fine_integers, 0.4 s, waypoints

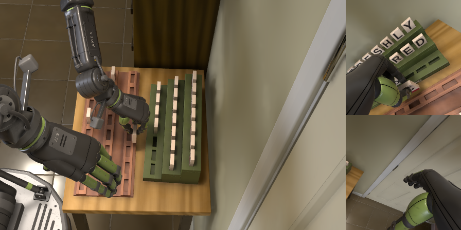R 454 -157 489, 0 0 -100, 100 0 0, 96, tips 15 -12 123, 21 106 124, 4 106 125, -13 107 122, -28 104 102. L 489 174 95, 1 0 -100, -99 -11 -1, 0, tips 15 -34 124, 16 -55 126, 6 -44 67, -9 -40 59, -21 -40 54. Base. Camera 614 -509 1235, -2 55 -83, 99 13 6
45393,-15749,48872,-22209,-22193,26,9600,1495,-1202,12307,2112,10564,12424,395,10632,12533,-1254,10667,12163,-2815,10435,10223,48888,17366,9487,-23340,20887,-73,1,1537,-3450,12382,1610,-5521,12565,634,-4380,6651,-945,-4042,5873,-2082,-4008,5380,0,0,0

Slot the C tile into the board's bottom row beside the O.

45387,-15762,48877,-22212,-22194,22,9600,1492,-1200,12307,2113,10562,12425,393,10631,12533,-1256,10666,12164,-2816,10434,10224,54207,19027,7324,-23217,20822,-272,0,1619,-4289,12148,1835,-4635,12193,637,-4484,6343,-1048,-4150,5631,-2086,-4064,5161,1,-2,-1
